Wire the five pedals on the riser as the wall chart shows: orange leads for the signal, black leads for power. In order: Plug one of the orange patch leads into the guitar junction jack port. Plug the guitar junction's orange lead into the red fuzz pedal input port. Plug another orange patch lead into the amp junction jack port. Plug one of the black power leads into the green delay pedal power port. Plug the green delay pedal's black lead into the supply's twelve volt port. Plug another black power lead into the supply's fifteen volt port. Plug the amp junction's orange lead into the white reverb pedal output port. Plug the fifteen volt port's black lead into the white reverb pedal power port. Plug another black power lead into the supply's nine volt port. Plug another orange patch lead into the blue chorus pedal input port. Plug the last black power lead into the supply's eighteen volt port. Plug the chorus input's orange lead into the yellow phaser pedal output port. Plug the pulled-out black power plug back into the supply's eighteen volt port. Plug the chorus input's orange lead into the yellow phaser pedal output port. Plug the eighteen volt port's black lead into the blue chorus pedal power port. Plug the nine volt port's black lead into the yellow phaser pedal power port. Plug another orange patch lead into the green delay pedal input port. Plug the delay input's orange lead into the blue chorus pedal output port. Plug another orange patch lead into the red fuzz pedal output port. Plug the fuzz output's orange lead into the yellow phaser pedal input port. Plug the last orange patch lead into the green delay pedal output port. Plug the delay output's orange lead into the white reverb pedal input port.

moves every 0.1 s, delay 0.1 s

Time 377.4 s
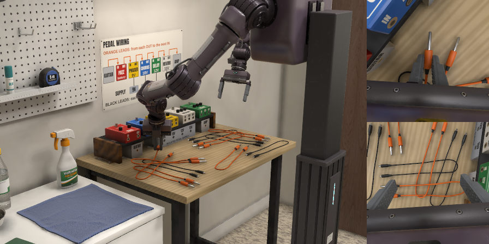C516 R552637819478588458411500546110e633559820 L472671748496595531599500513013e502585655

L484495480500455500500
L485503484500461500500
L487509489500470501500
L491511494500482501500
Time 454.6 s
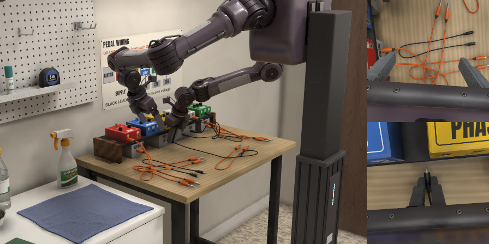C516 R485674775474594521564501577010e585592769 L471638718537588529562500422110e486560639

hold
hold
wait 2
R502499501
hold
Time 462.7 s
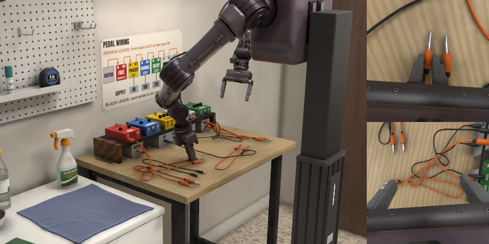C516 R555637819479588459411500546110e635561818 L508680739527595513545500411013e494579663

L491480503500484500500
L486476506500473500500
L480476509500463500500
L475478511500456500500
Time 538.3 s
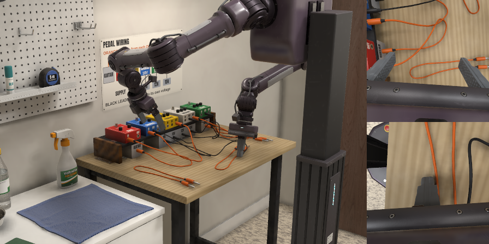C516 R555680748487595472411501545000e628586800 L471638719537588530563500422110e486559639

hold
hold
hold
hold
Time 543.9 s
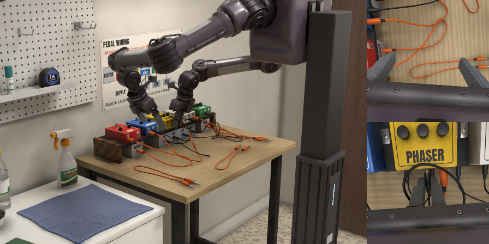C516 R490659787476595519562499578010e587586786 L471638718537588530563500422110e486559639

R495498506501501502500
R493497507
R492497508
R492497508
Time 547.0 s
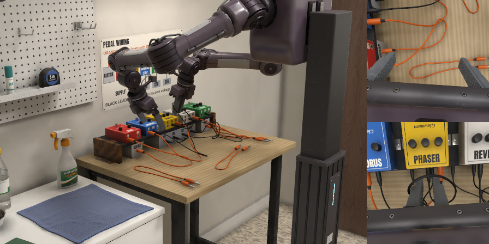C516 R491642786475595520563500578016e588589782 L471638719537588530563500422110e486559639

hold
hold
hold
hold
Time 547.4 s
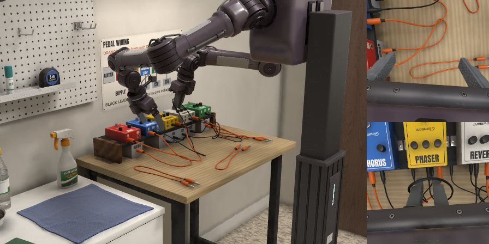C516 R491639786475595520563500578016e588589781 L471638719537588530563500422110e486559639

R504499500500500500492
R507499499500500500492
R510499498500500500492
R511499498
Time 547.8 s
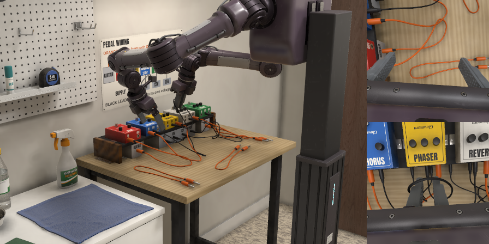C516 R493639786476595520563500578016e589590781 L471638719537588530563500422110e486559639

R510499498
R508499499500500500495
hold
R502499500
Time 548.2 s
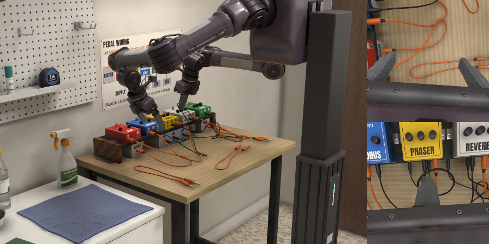C516 R496639785476595520563500578000e592592780 L471638719537588530563500422110e486559639

hold
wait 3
R505498499
R509497498
R513497496
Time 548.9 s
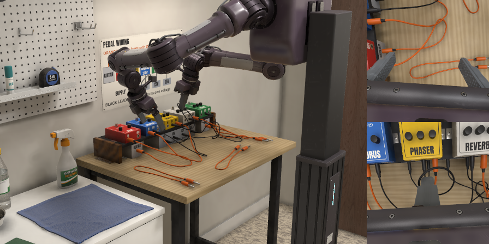C516 R497639785476595520563500578000e593593779 L471638719537588530563500422110e486559639

R516496495
R518495495
R518495495
R514497495
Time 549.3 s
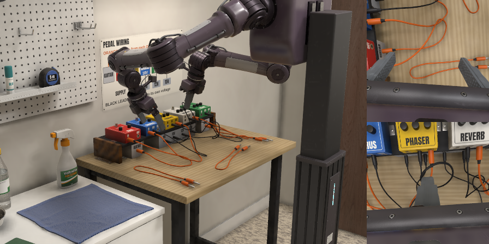C516 R503637783475595520563500578000e598597773 L471638719537588530563500422110e486559639

R509498497
R505498499
R503499500
hold
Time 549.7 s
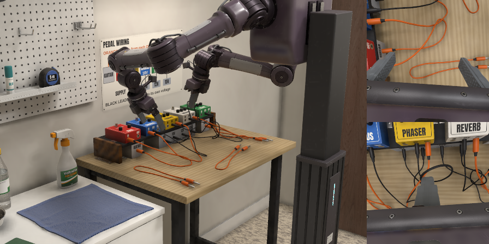C516 R506637782476595520563500578000e599598771 L471638719537588530563500422110e486559639

hold
R507499498
R514499495
R523499490e521508487
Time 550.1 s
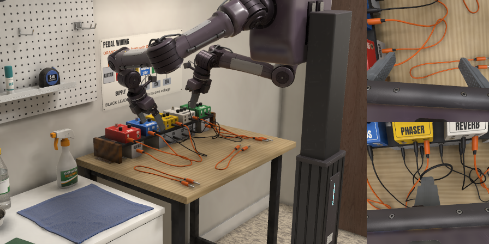C516 R509637781476595520563500578000e602599769 L471638719537588530563500422110e486559639

R532500487e529509483
R538501486500502500500
R539503486500505500500
R539510488500513500500
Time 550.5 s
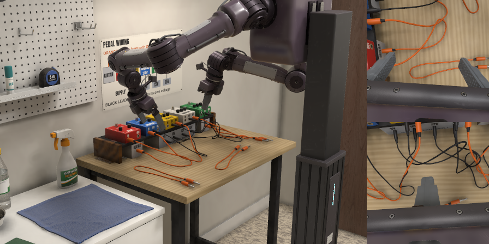C516 R524637774476595521566500575000e617602761 L471638718537588530563500422110e486559639

R539518492500523500526
R536525497500532500500
R534531500500539500500
R531533501500542500500
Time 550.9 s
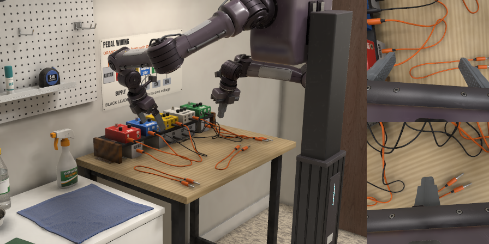C516 R540648772488595529593500538000e630600772 L471638719537588530563500422110e486559639

R529534501499543500500
R527532501499542500500e503501496
R525529500500538500500
R518521500500528500500
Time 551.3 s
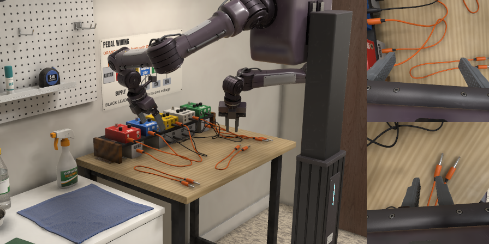C516 R552663772508595530597500475026e633599772 L471638719537588530563500422110e486559639

R512513501500517500500
R506506500500509501500
hold
hold
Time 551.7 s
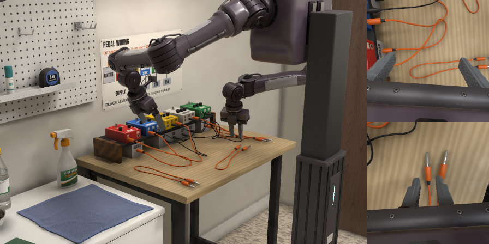C516 R554666773513595529591500459026e633599772 L471638719537588530563500422110e486559639

hold
R502504501500499500497
R503509503499500500500
R503515504
R502520504
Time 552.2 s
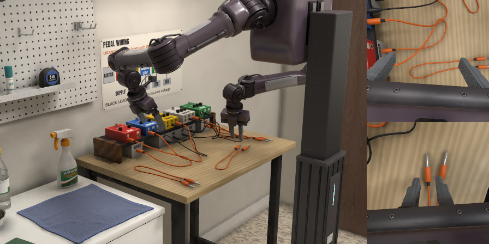C516 R555669773513595528591500459026e633599773 L471638719537588530563500422110e486559639

R502521503
R502519502
R501514501
R502509500e499500500
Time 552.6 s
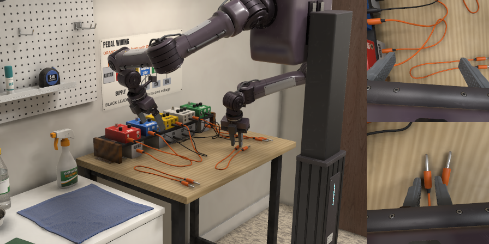C516 R555678775513595528591500459023e630598777 L471638719537588530563500422110e486559639

R502504500
hold
hold
R500500500500501500477
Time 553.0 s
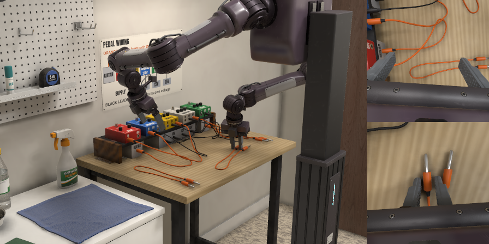C516 R555680774513595528591500459023e631598777 L471638719537588530563500422110e486559639

hold
R501499500
hold
hold
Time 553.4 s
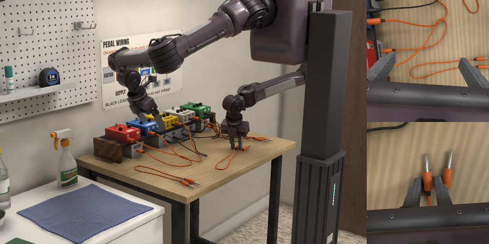C516 R555680774513595528591500458018e631598776 L471638719537588530563500422110e486559639

hold
hold
hold
R500494501500499500500
R499487505500496500500
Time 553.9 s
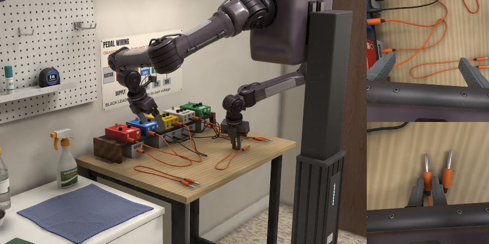C516 R555680774513595528591499458013e631598776 L471638719537588530563500422110e486559639

R495477514500489500500
R489469524500480500500
R482466536500471500500
R477467546500464500500
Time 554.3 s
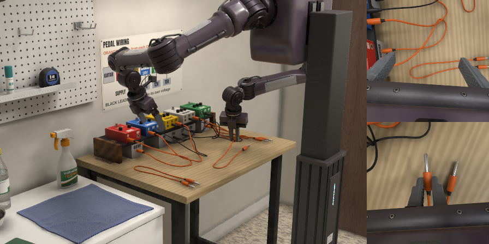C516 R551668782506595530598500481013e634597778 L471638719537588530563500422110e486559639

R475468550499460500500
R475471550499458500500e487497514
R474479549500458501500e482489530
R475488548500460500500
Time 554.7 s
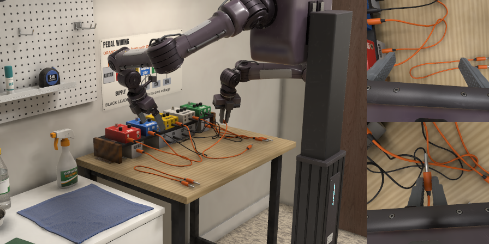C516 R539655805487595527591500542013e629594786 L471638719537588530563500422110e486559639

R479501540499468500500
R484511530499477500500
R490513517500487501500
R496510506
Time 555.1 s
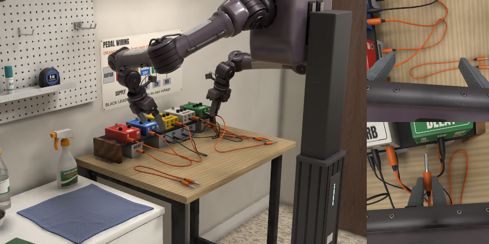C516 R530657821478596518564500576013e624588797 L471638719537588530563500422110e486559639

R500505501
R501501500501500500500
hold
hold
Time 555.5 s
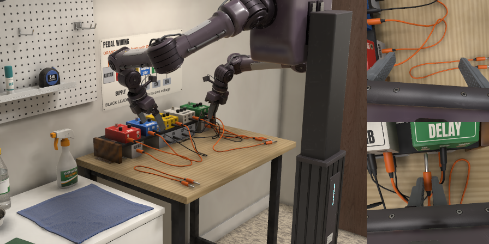C516 R529659822477595519563500578013e624588797 L471638719537588530563500422110e486559639

hold
hold
R501498500
R500498501
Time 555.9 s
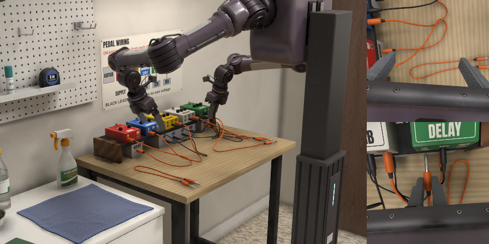C516 R529659822477595519563500578013e624588798 L471638719537588530563500422110e486559639

R497498503
R494499505
R493499506
R492499506
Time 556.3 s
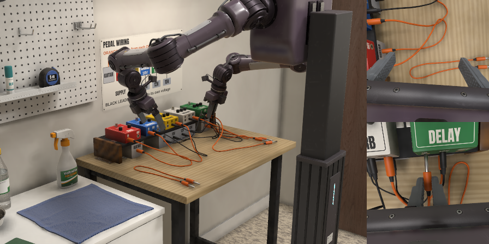C516 R527659824477596519563500578013e621588798 L471638719537588530563500422110e486559639

R493499506
R493498507
R491498508
R491498508
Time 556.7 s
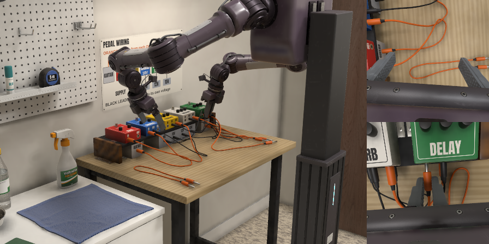C516 R525659826478596518563500578013e617587798 L471638718537588530563500422110e486559639

R489498509
R488498510
R487498511
R488498510
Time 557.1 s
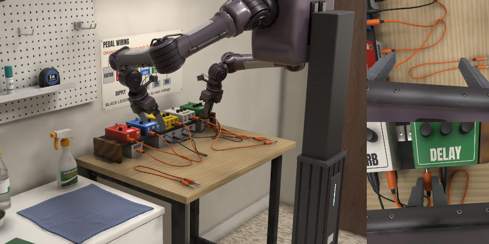C516 R523659827478596518563500578013e614587799 L471638718537588530563500422110e486559640

hold
R493497506
R496498504
R499498501
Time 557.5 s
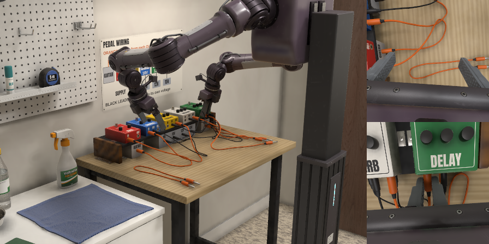C516 R522659828479596518563500578013e613587799 L471638718537588530563500422110e486559640

R501498499
R503498497
R503498497
R503498497
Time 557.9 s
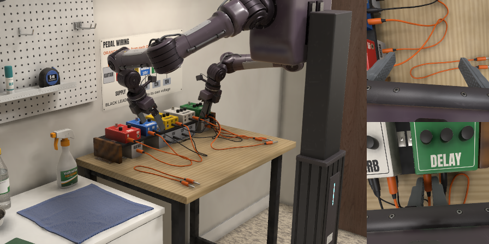C516 R522659828477596519563500577013e616587799 L470638719537588530563500422110e486559639

hold
hold
hold
hold
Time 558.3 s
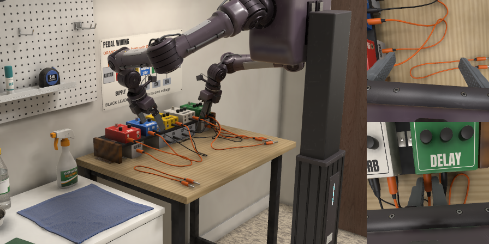C516 R522659828477596519563500577013e616587799 L471638719537588530563500422110e486559639

hold
R504498497
R502498499
hold
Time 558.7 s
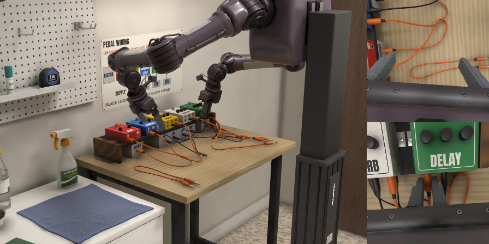C516 R522659828477595519563500577013e616587799 L471638719537588530563500422110e486559639

hold
hold
R501499500
hold
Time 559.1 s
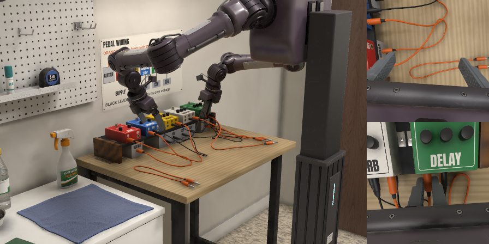C516 R522659828477596519563500577013e616587799 L471638719537588530563500422110e486559639

hold
hold
R501499500500500500510
R501499500500500500507
hold
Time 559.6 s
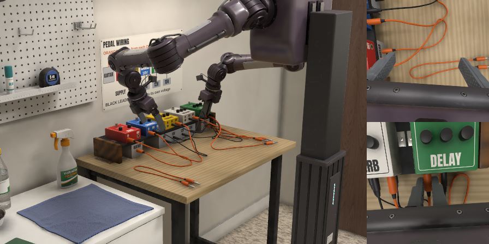C516 R522659828477596519563500578013e616587799 L471638719537588530563500422110e486559639

hold
hold
R503496498
R505489496500501500500
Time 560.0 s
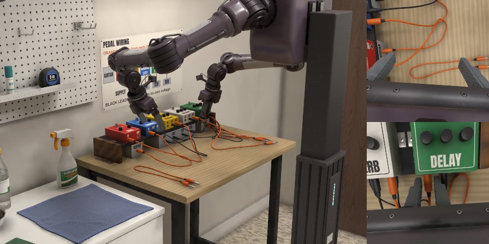C516 R522659828477596519563500578020e616587799 L471638719537588530563500422110e486559639

R512482493500507500500
R521477490500515500506
R532481484500526500500
R544489478500536500500
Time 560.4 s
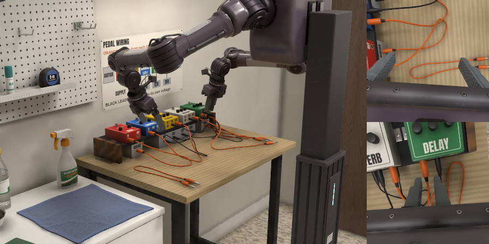C516 R531650823482595523579500561022e621591793 L471638719537588530563500422110e486559639

R552498474500543500500
R555504473500546500500
R556511472500547499500
R557518472500547499500
